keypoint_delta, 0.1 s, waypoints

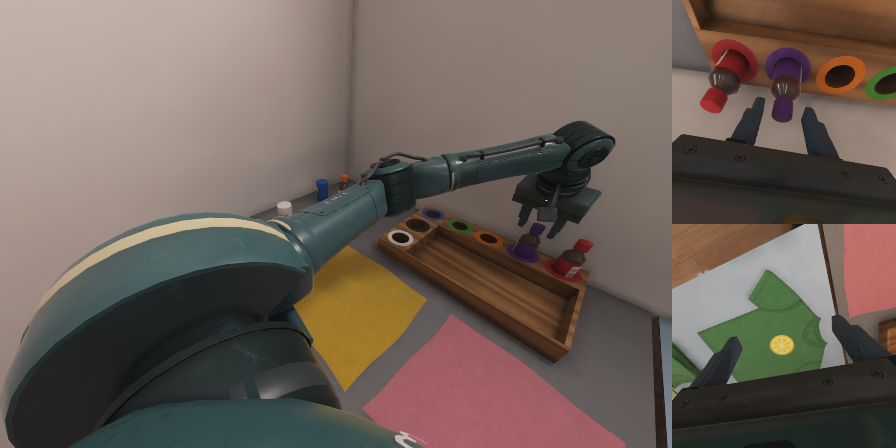R 390 159 -148, 0 100 0, -56 0 83, 110. L 454 298 407, 34 92 22, -57 2 82, 46. Base. Camera 420, 0 58 81, 100 0 0

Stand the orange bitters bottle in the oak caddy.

R500500501 L491465506500500500500500500 B500500500
